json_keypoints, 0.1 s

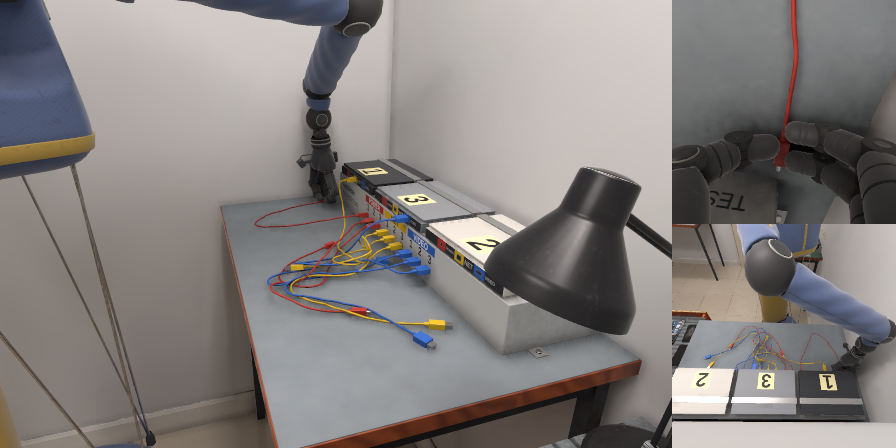R 850 -45 4, 8 -2 -100, 32 95 1, 4, tips 0 -16 158, 15 10 160, -15 12 160. Camera -112 -1038 464, 66 66 -36, 70 -71 -1
{"arm": {"points": [840.3, -42.6, 124.0, 845.7, -56.0, 4.2, 853.4, -33.3, 4.4], "thumb": [0.0, -15.6, 158.5], "index": [15.2, 10.0, 160.0], "middle": [-15.2, 11.7, 159.9]}}

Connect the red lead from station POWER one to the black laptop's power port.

{"arm": {"points": [840.3, -42.6, 124.0, 846.3, -54.1, 4.3, 852.7, -35.1, 4.4], "thumb": [0.0, 8.5, 140.6], "index": [15.2, -9.4, 146.9], "middle": [-15.2, -8.7, 147.0]}}
